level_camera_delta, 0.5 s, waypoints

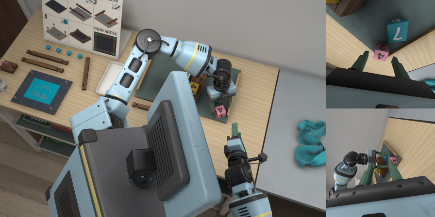R 261 1111 493, 13 34 93, 38 85 -37, 42. L 230 1227 660, 8 97 -25, 96 -1 28, 66. Base. Camera 1295, -1 88 47, 100 2 0

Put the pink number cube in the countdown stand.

R500500500500500500500 L502528497500501500485 B500500500
